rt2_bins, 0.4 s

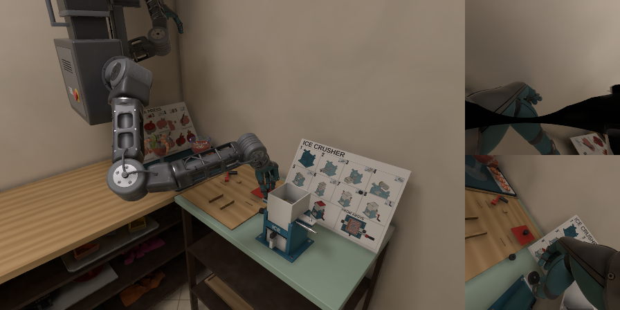R 354 -560 1037, 8 -19 -98, 91 41 0, 37, tips 15 21 124, 24 73 125, 6 73 125, -10 40 66. L 532 393 1544, 0 0 -100, -100 0 0, 96, tips 15 12 123, 21 -106 124, 4 -106 125, -13 -107 122. Base. Camera -262 -1113 1551, 57 70 -42, 77 -63 0

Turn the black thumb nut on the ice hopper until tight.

0 128 128 125 127 127 151 156 128 128 128 128 128 128 128 128 128 128 128 128 128 128 128 128 128 128 0 128 128 128 128 128 128 128 128 128 128 128 128 128 128 128
